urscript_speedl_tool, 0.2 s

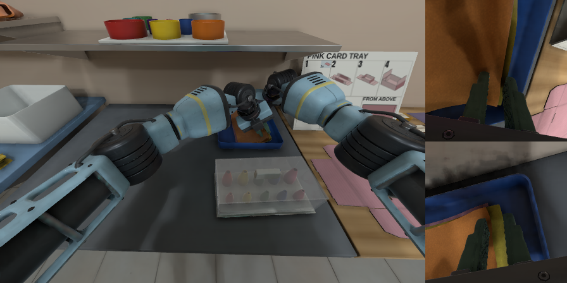R 218 355 602, -6 80 59, 100 9 -1, 18. L 197 351 417, 59 79 17, 80 -60 0, 18. Base. Head 2 44. Camera 393, 0 70 72, 100 0 0

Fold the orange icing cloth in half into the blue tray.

speedl(in_tool([-0.003, 0.022, -0.016, -0.03, 0.02, -0.03]), a=5) # right
rq_move(212) # right
speedl(in_tool([-0.004, 0.028, 0.001, -0.06, 0.04, -0.01]), a=5) # left
rq_move(214) # left
set_base([0.000, 0.000, 0.00])
set_head([0.00, 0.00])
